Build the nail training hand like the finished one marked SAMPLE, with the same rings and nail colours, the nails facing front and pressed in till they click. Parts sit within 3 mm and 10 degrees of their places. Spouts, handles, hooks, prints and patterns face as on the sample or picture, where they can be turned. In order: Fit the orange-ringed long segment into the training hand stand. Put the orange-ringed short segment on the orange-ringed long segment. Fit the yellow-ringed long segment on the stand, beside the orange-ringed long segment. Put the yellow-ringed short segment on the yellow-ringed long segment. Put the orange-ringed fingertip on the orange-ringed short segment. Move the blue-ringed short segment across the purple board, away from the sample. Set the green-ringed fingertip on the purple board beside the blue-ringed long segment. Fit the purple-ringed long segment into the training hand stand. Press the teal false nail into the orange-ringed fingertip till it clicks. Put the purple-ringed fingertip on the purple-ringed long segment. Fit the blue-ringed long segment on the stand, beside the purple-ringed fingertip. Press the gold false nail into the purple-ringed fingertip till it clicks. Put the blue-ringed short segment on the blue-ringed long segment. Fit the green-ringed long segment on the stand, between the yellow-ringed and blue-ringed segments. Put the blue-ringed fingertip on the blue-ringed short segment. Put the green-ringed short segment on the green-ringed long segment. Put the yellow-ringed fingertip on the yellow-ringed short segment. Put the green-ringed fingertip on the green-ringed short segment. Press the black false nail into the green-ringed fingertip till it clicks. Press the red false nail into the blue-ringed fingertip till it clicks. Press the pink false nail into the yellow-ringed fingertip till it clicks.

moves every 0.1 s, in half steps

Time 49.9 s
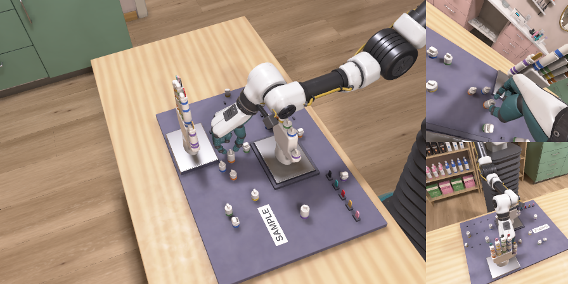C549 R487721430500600500402500480007t515531624i515562625m506544574r490540566l479539560e588673458

hold
R504496501t500505500i501496500
hold
Rt500505500i500496500
Rt500505500i500496500
Ri500496500
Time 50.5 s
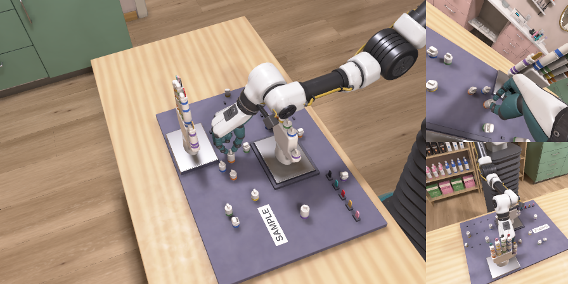C549 R488721430500600500402500480000t515537624i516558625m506544574r490540566l479539560e588673458

Rt499504500i500495500
Rt499501500
Rt501509497i502491497m500500499r500500499l500500499
Rt502519492i503483492m500500497r500500497l501500497
Rt504526488i505477488
